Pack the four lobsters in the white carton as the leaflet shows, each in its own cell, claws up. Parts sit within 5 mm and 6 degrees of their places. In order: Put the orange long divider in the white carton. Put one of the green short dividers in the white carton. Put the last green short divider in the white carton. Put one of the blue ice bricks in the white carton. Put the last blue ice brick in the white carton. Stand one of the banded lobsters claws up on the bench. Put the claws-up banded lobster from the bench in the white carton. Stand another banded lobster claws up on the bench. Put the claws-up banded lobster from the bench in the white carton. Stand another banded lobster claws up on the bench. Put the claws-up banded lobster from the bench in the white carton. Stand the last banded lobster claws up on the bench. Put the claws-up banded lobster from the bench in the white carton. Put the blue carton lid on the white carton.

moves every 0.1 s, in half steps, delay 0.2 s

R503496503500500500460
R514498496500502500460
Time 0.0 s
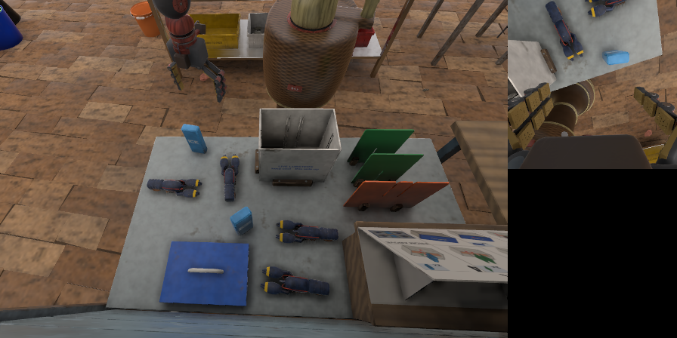C562 R453635391500600500405500532132e507487436

R533498488500508500460
R562502473500514500500
R592502461500520500460
R613504452500524500460
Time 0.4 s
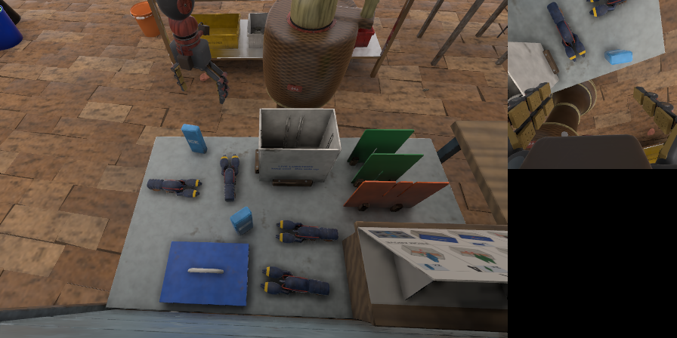C562 R459635388500600500407500537125e510487435

R624504448500528500460
R626506445498528499460
R628508446498528499460
R626506445498528499460
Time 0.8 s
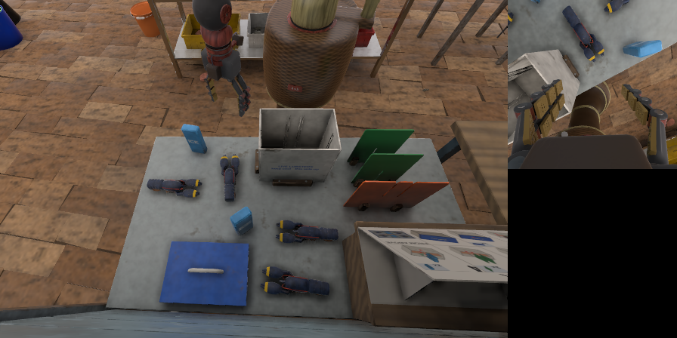C562 R483637378499600501415499553090e521485430

R626506445498530499460
R625506444500530497460
R626508445500530497463
R625508444498528496500
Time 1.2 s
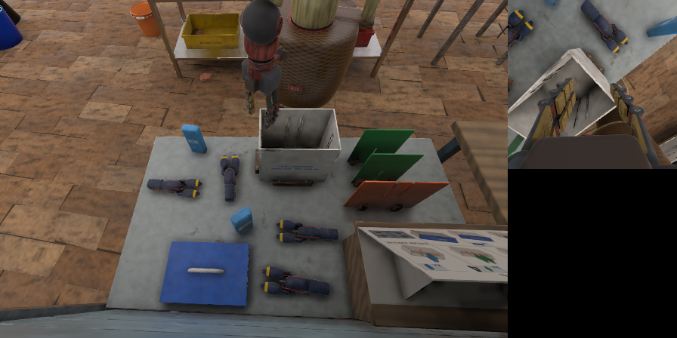C562 R508639367498600501428498569054e532485424

R625508446497528497500
R623506445498530499500
R625506446500530497500
R625506444498530496500
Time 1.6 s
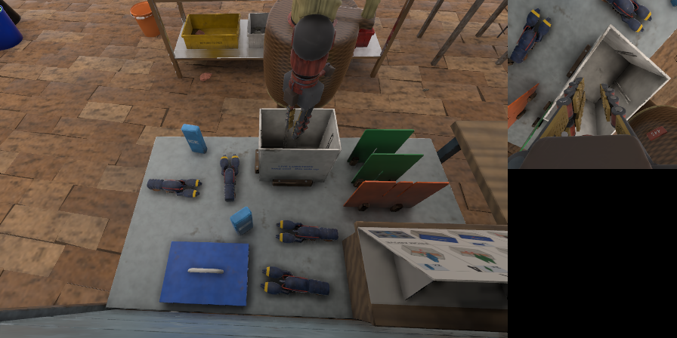C562 R530641357498600500441499581026e540487419

R625508444498530496500
R625506444498530499500
R623506445498528499500
R625506444497528497500
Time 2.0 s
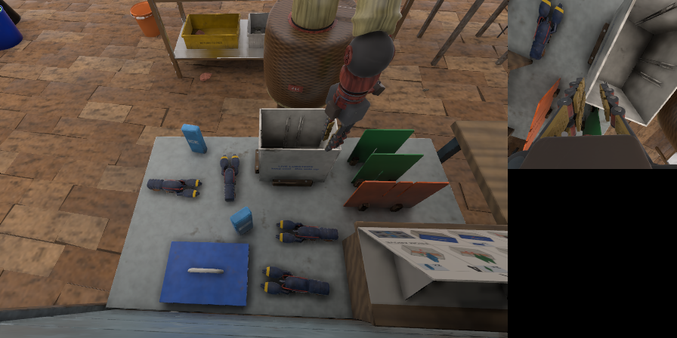C562 R559643344499600501462499592026e556492410

R623508445498530496500
R623506442500530497500
R623506442500530497500
R621506445498528499500
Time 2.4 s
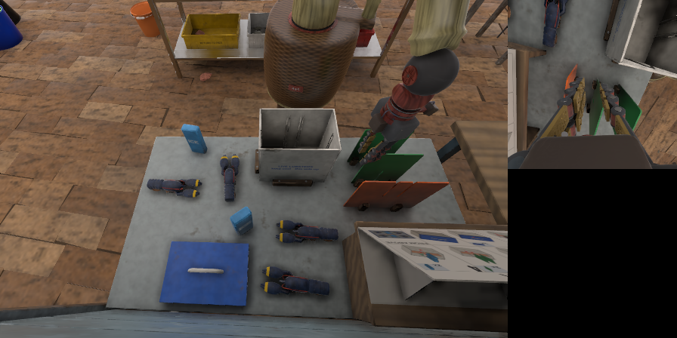C562 R584645333499600501481499598026e568499402

R612506449497526497500
R592504459497522497500
R564500472498516499500
R534498486498510499500
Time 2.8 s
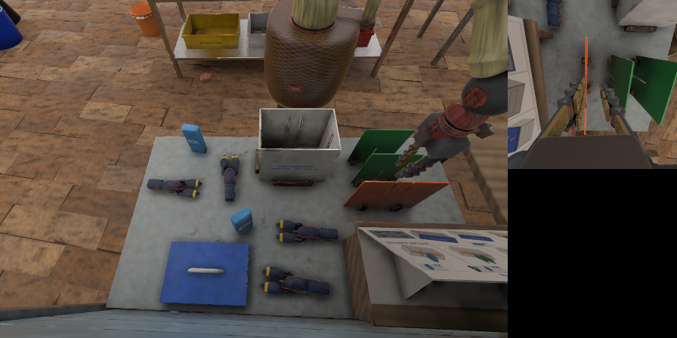C562 R607647323499600501499499600026e580507396

R511496496
R500496500
hold
hold
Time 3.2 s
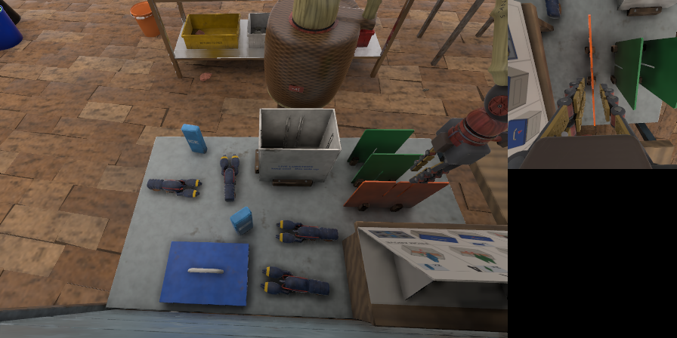C562 R612647321499600500504500600026e582509395

hold
hold
R497494503
R496492505
hold
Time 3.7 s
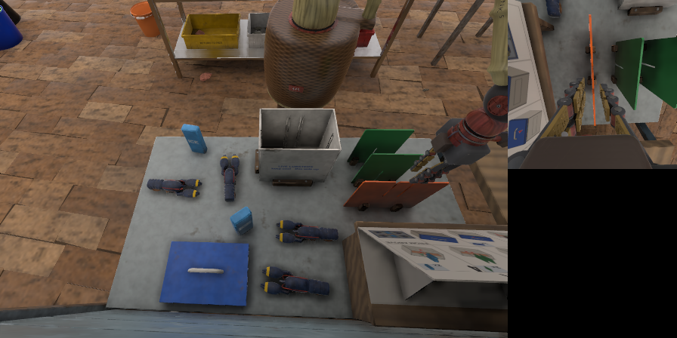C562 R612647321499600500504500600026e582509395

hold
hold
R502514501
R500532500498500499500
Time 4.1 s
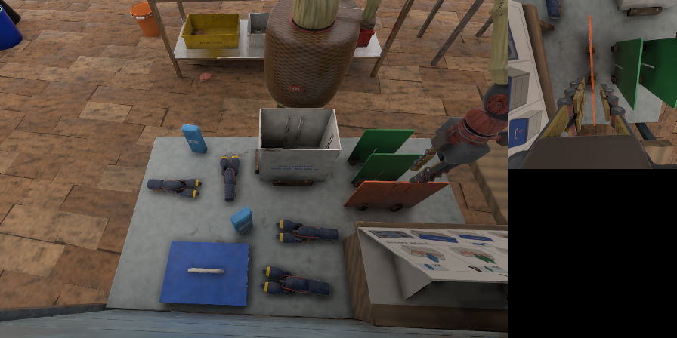C562 R611646321500600500504500600026e582509395

R500554500
R498560499497500497500
R497564503
R497554503
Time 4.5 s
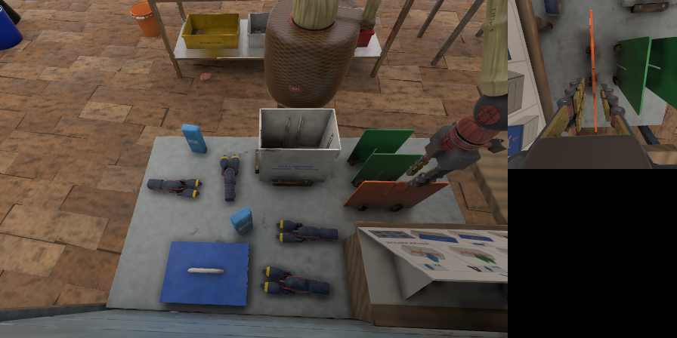C562 R612654320500600500504500600026e583512393

R499538504
R500524503
R499512504
hold
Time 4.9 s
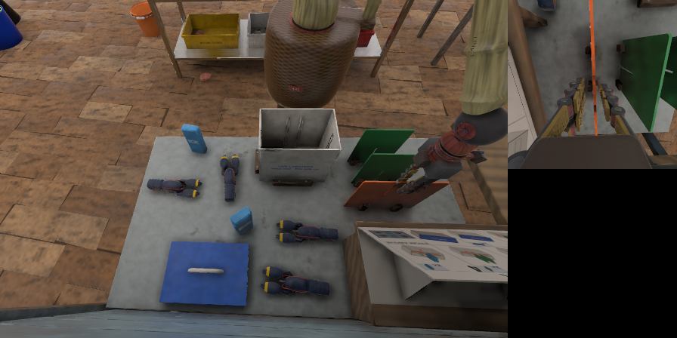C562 R612666320501600499504501600026e585520389

hold
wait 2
R499496502500500500474
hold
hold
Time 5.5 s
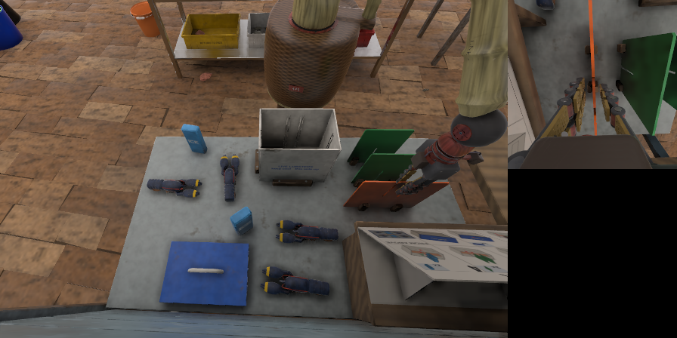C562 R612666320501600499504501600026e585521388

hold
hold
hold
hold
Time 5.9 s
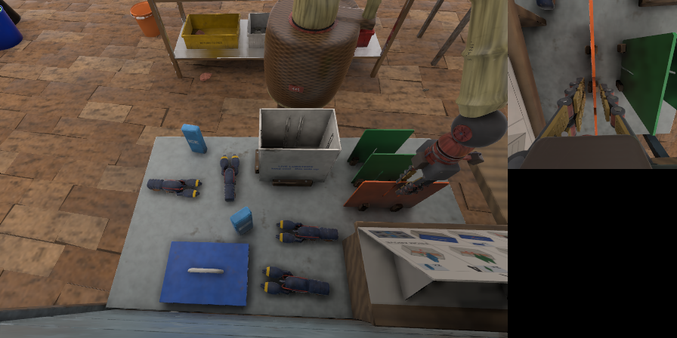C562 R612666320501600499504501600021e585521388

hold
hold
hold
R497492503
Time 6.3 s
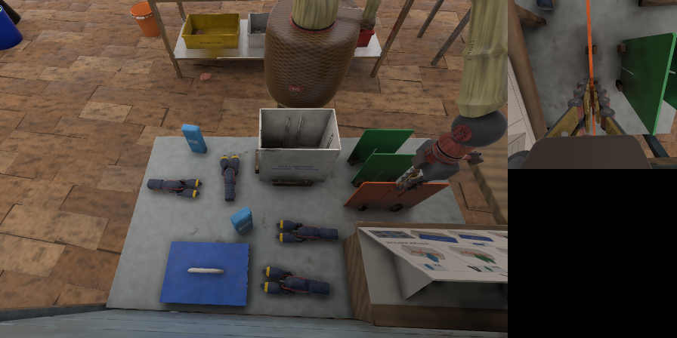C562 R612666320501600499504501600003e585521388

R499476502
R499456502
R500436503
R499426504
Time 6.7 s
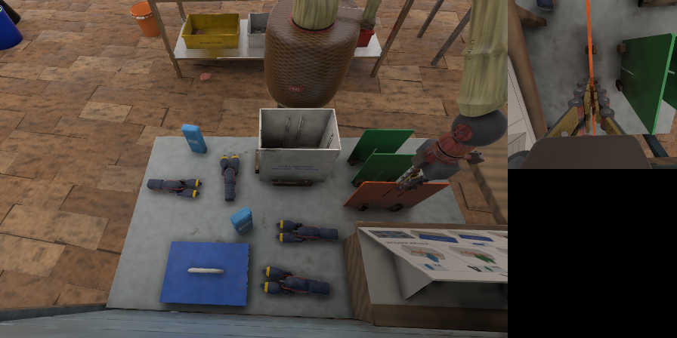C562 R612665320501600499504501600003e585520389

R496420505
R491420505
R483420512
R472416519
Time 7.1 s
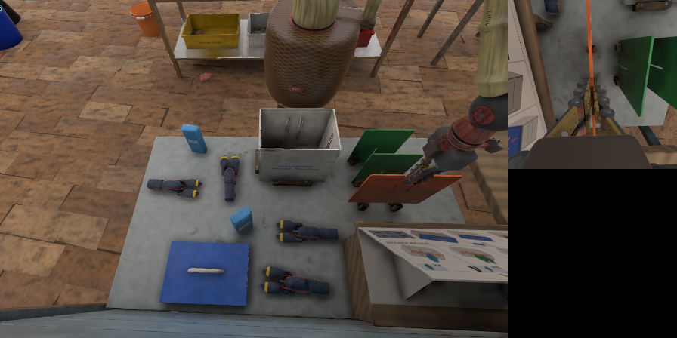C562 R611650321501600499504501600003e582509395

R459406529
R448394536
R442388541
R438390542
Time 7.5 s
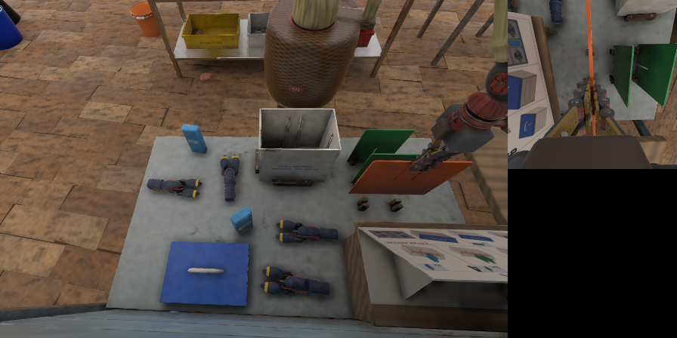C562 R605633324501600498504502600003e575496405

R434396544
R426406548
R418418555
R408432560
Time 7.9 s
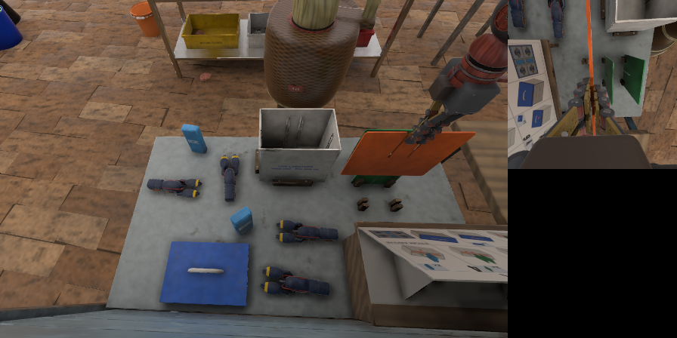C562 R592612333501600498504502600003e566483420

R401454566
R394474571
R391490572
R391494572
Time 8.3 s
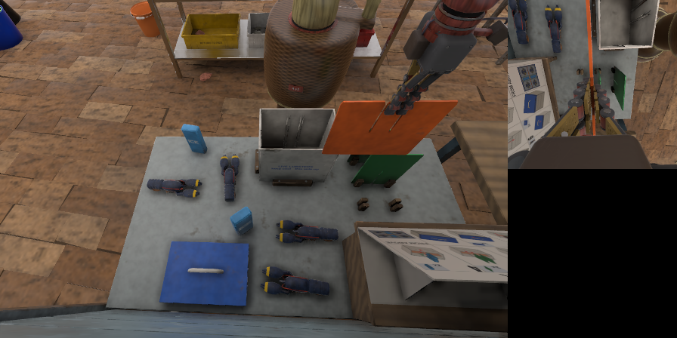C562 R574601344501600498504502600003e557476435

R391498572
R393498573
R395498570
R405498565
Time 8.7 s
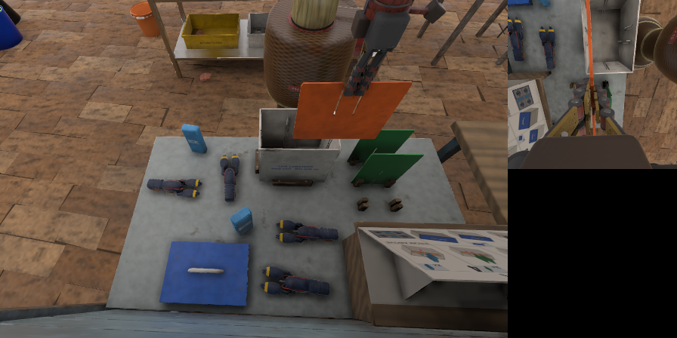C562 R555600356501600498504502600003e552473445

R427498549
R451498532
R475498516
hold
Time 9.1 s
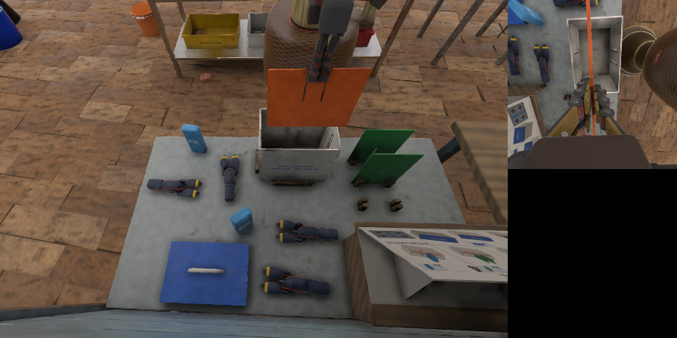C562 R535600369501600498504502600003e548471455

hold
hold
R499496504500498500500
hold
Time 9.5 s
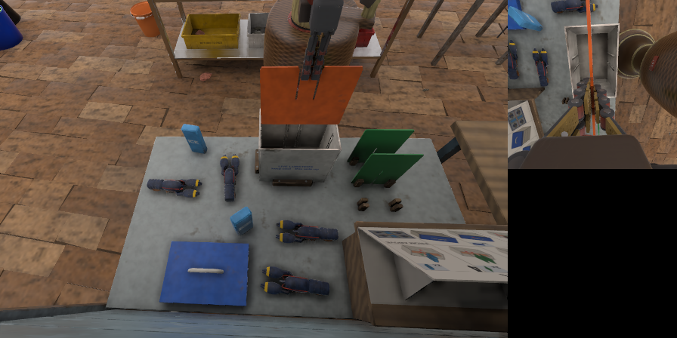C562 R533600370500600499504501600003e548471455

hold
R498508506
R497520507
R498534509
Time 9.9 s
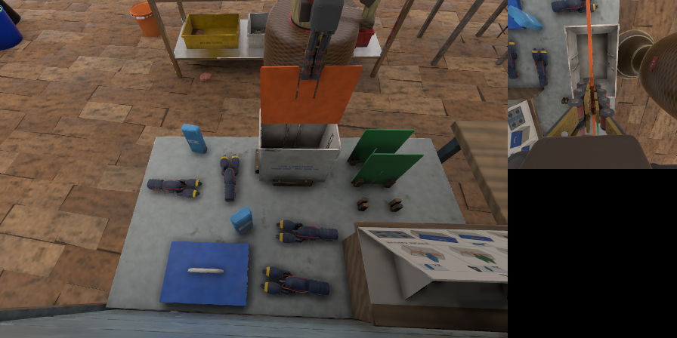C562 R533600370500600499503501600003e548471455

R498540506
R499552504
R497562503499500502500
R499578504
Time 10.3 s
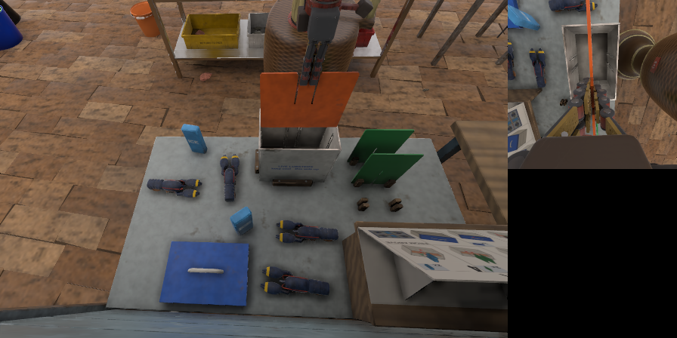C562 R533608371500600500503500600003e547473450

R499592504
R499600504
R497602503
R499604504e486548412
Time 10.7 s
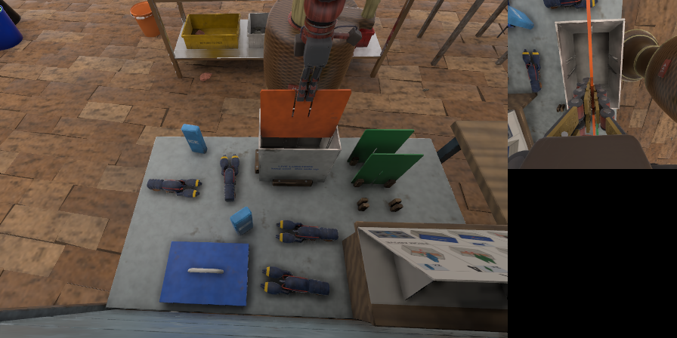C562 R533625371500600500503500600003e545478437

R499604504e484552411
R499602504e483556412
R499598504
R499582504
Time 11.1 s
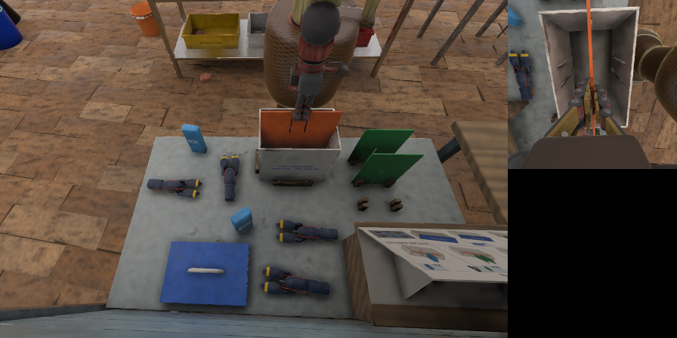C562 R533647371500600500503500600003e542488420

R499562504
R499538504
R499524504
R499512504500500500500
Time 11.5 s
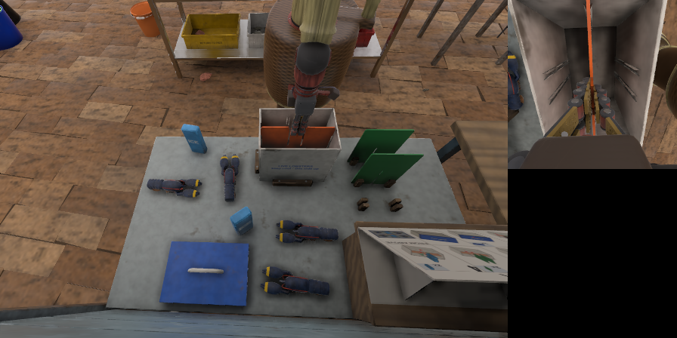C562 R533663371500600499503501600003e540497410

hold
hold
hold
R499496504500500500520
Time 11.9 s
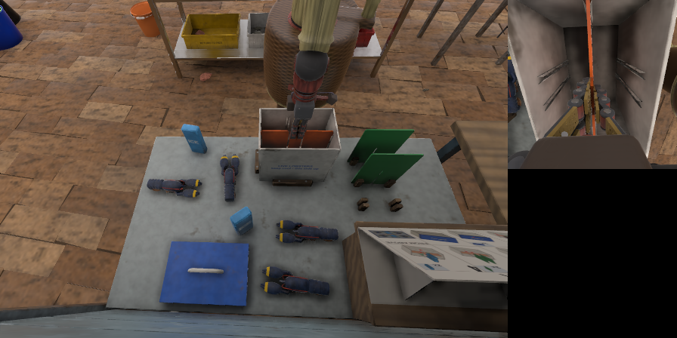C562 R533665371500600499503501600003e540499409

hold
hold
hold
hold
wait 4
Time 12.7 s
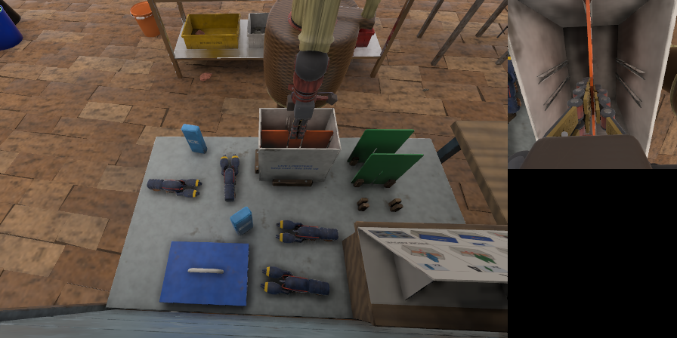C562 R533665371500600499503501600010e540499409

hold
R499486502
R499464502
R506432499
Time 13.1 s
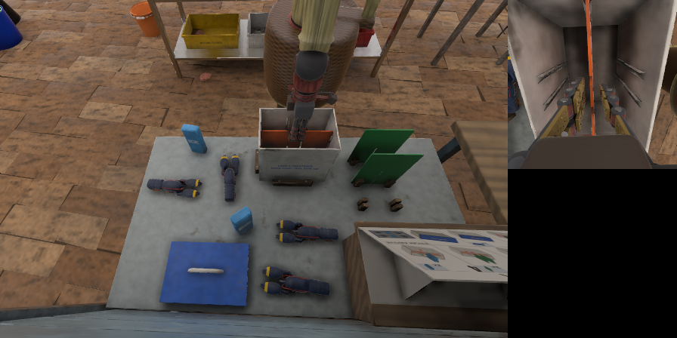C562 R533665371500600499503501600026e540499409

R518404497
R550406486
R590438474
R621474464
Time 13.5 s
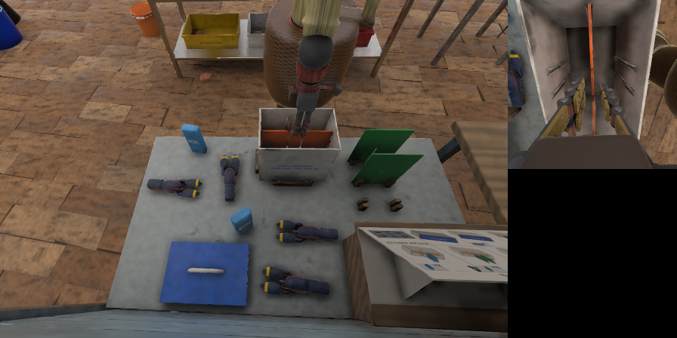C562 R536651370500600499503501600026e544488420

R635494459
R638498459
R635498462
R636498465
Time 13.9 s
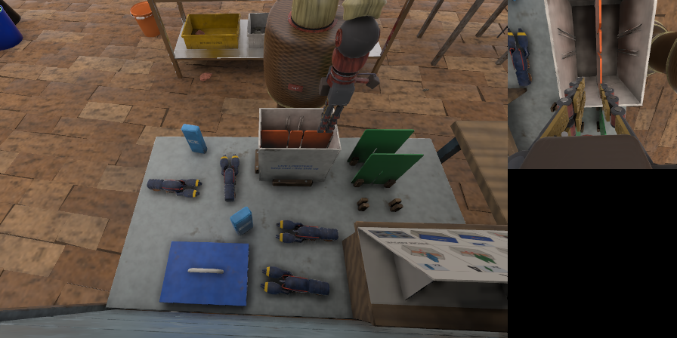C562 R556646364499600499503501600026e554488419

R637498464500500497500
R638498462
R637500461
R632500463
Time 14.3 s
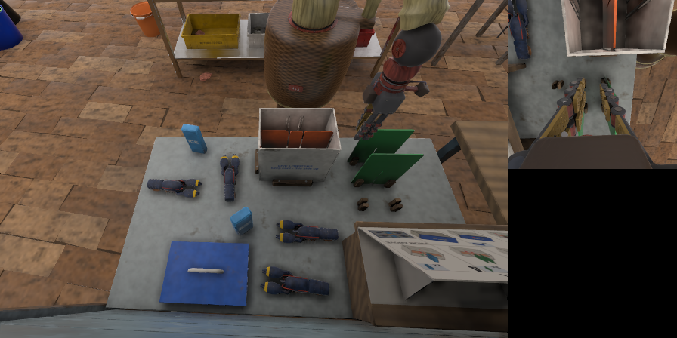C562 R587646356498600500503500600026e572492414

R628500464
R609498472
R580498480
R547498489
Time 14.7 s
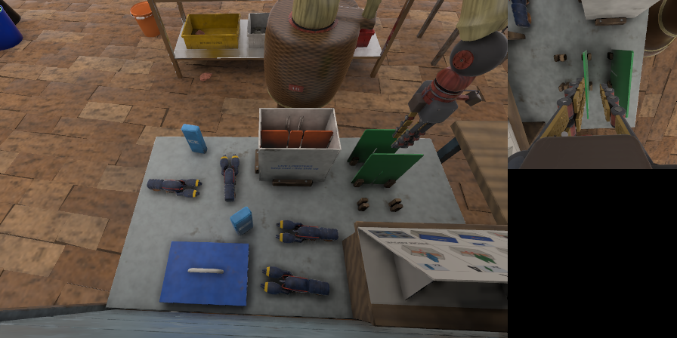C562 R611646349499600500503500600026e582497410

R518498497
hold
hold
R500496503500500500500
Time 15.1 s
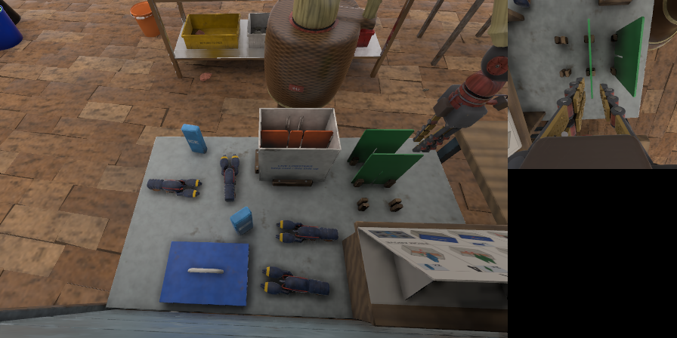C562 R622647346499600500503500600026e588500409

hold
hold
R498512499
R498530496498500499500
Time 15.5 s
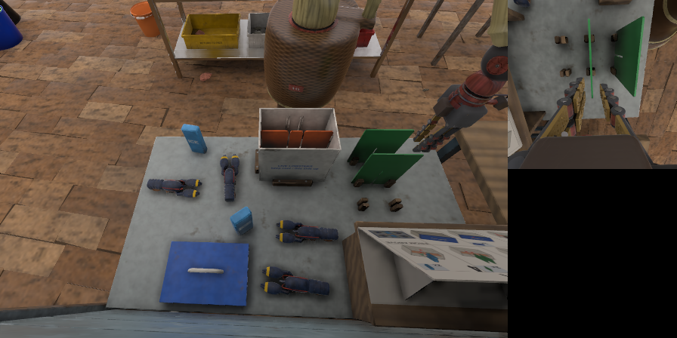C562 R622646346499600500503500600026e588500409

R499554494
R501564496498500499500
R500566500
R497554503
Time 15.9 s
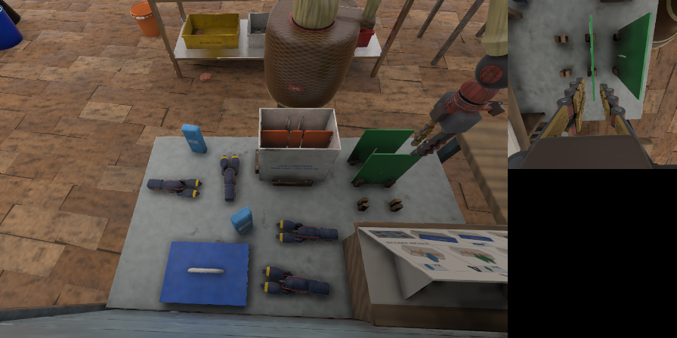C562 R622652345500600499503501600026e589504406

R496538505
R497524503
R499512504
hold
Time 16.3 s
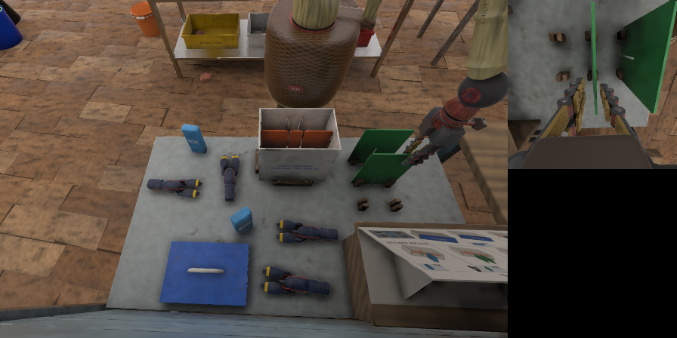C562 R623665344500600499503501600026e592512400

hold
hold
R499496502500500500474
hold
hold
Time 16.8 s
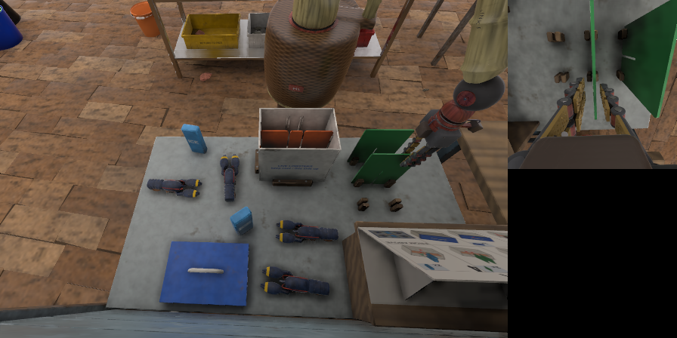C562 R623667345500600499503501600026e592513400

hold
hold
hold
hold
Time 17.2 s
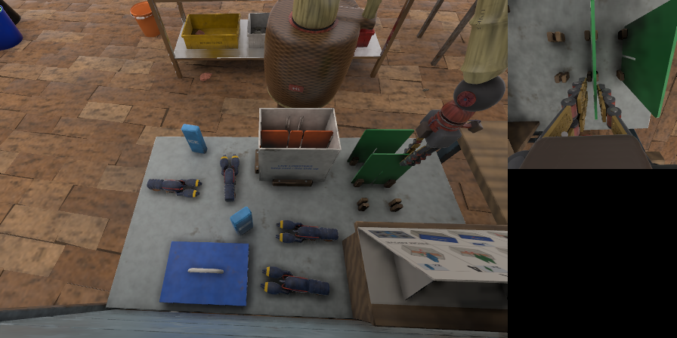C562 R623667344500600499503501600013e592513400

hold
hold
hold
R499486502
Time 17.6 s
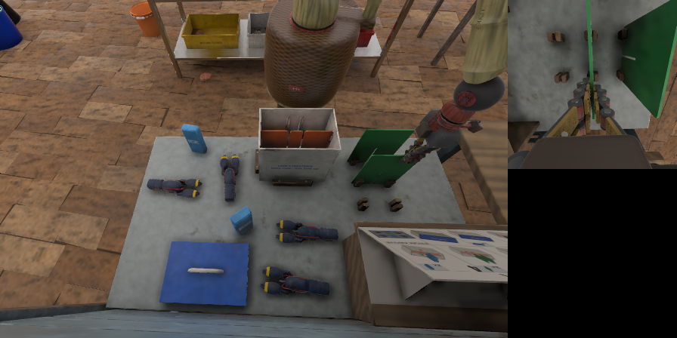C562 R623667344500600499503501600003e592513400

R499466502
R499444502
R499430504
R496424505
R495422503500496500500
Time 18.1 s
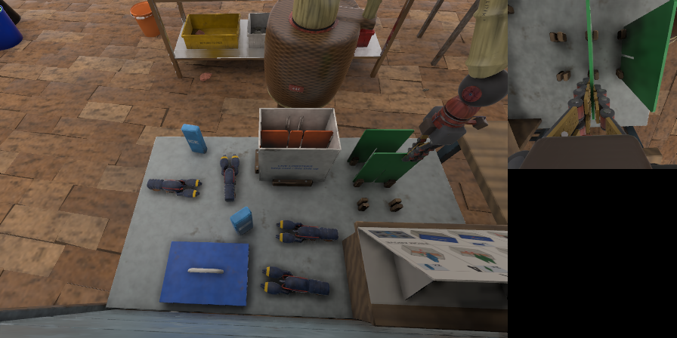C562 R623660344500600499503501600003e590507404

R488420506500490500500
R477420512500482500500
R463412517500472500500
R451400522500460500500
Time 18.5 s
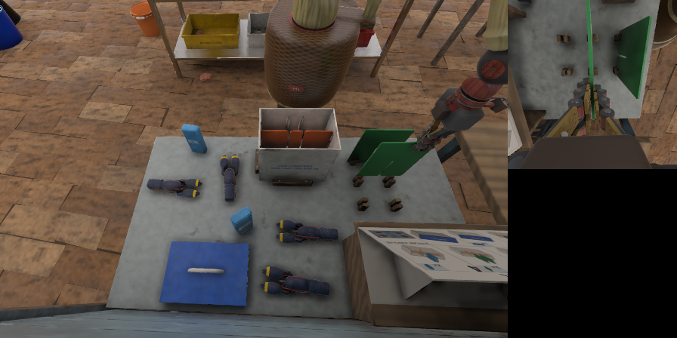C562 R622646345500600499500501600003e587500409

R443390526502454501500
R438390530502450501500
R433394533502448501500
R427400534502446501500
